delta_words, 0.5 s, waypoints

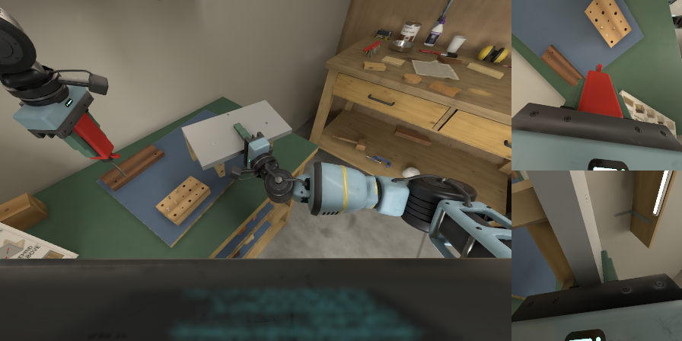R -50 351 443, -52 -14 84, 8 -99 -12, 18. L -359 285 318, -6 99 11, 2 11 -99, 42. Base. Head 0 50. Camera 582, 0 77 64, 100 0 0

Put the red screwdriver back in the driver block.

R up 3 near 1 tipaway 1 tipleft 1 close 17 L left 87 down 26 near 13 tipaway 1 ccw 46 tipright 5 close 10 B500500500
